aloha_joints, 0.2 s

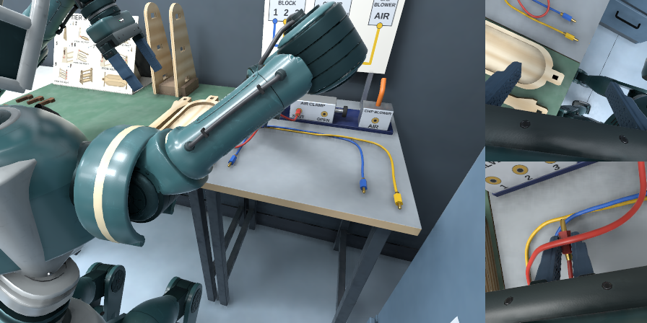R joints -19 131 8 114 -75 34 46, 496 -340 896, 52 7 -85, -9 -99 -14, 14. L joints 108 4 -57 96 -74 95 -161, 306 -109 1090, 5 -44 -90, -99 -12 0, 110. Torso joints 235. Base. Camera -222 -443 1288, 78 18 -60, 21 -98 -1
[1.893, 0.073, -0.994, 1.677, -1.290, 1.660, -2.815, 1.00, -0.327, 2.282, 0.146, 1.993, -1.313, 0.593, 0.799, 0.13, 0.235, 0.000, 0.000, 0.000]

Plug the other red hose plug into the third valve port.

[1.893, 0.072, -0.994, 1.676, -1.290, 1.660, -2.816, 1.00, -0.430, 2.209, 0.249, 1.866, -1.195, 0.610, 0.659, 0.00, 0.235, 0.000, 0.000, 0.000]
